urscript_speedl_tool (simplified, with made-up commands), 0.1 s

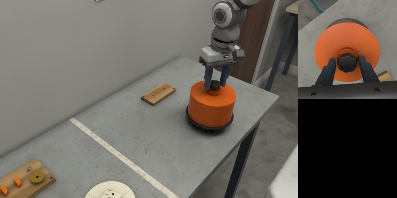R 213 472 711, 0 100 0, -94 0 -33, 44. Base. Camera 632, 1 60 80, 100 -1 0

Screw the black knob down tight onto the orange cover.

speedl(in_tool([-0.001, 0.000, 0.003, 0.00, 0.00, -0.12]), a=5)
rq_move(195)
set_base([0.000, 0.000, 0.00])
